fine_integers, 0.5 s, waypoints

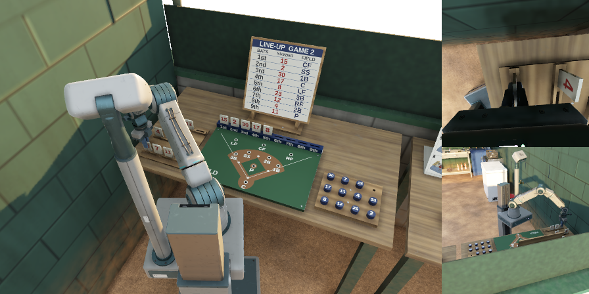R 529 351 861, 0 0 -100, 93 -37 0, 5. Base. Camera -600 -130 1990, 70 7 -71, 4 -100 -5
52851,35058,86056,-25986,-17618,61,505,0,0,0

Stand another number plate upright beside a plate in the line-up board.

52886,33550,95297,-25988,-17614,58,0,1,0,-3
